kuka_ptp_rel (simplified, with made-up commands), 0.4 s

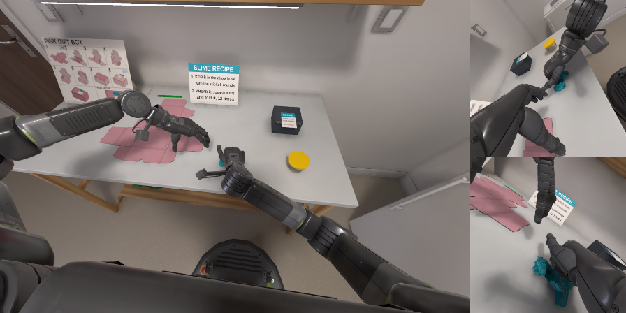R joints 34 6 -64 105 -15 -79 63, 456 87 792, 29 15 -95, 95 10 31, 0, tips 54 100 78, 23 46 56, 5 45 53, -12 42 47, -29 44 50. L joints 89 64 -93 106 108 -52 -37, 450 221 881, 0 -1 -100, -34 94 0, 96, tips 15 13 123, 21 -106 124, 4 -106 126, -13 -107 122, -27 -103 103. Torso joints 253. Base. Head 7 50. Camera 105 12 1332, 58 8 -81, 12 -99 -1

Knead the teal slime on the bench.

R: PTP_REL {A1 2.17, A2 8.05, A3 7.08, A4 13.11, A5 9.19, A6 -6.43, A7 -5.54}
L: PTP_REL {A1 -0.03, A2 -0.08, A3 -0.03, A4 -0.06, A5 -0.03, A6 0.03, A7 0.02}
